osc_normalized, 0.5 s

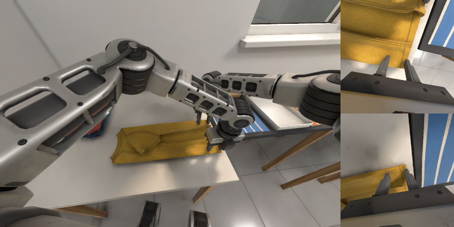R 513 -85 18, -13 -4 -99, 28 -96 0, 39. L 379 -126 17, 8 2 -100, 29 -96 0, 40. Base. Camera 120 14 439, 70 12 -70, 17 -99 0

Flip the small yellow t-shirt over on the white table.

[0.001, 0.002, 0.000, 0.011, 0.012, 0.000, 0.48, 0.001, -0.005, 0.003, -0.005, -0.003, 0.002, 0.46, 0.000, 0.000, 0.000]
